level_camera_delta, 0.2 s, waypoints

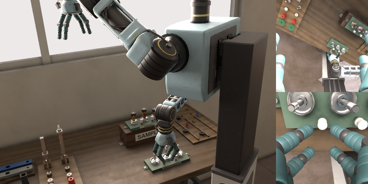R 86 709 970, 0 100 2, 92 -1 40, 22, tips 19 -19 131, 19 19 131, -19 19 131, -19 -19 131. L -274 171 1112, 0 100 0, 60 0 80, 112, tips 19 66 131, 19 -66 131, -19 -66 131, -19 66 131. Base. Camera 777, -2 37 93, 100 5 0

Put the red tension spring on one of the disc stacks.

R500495500501500500501t500500500i500500500m500499500r500500500 L500500500500500500500 B500500500
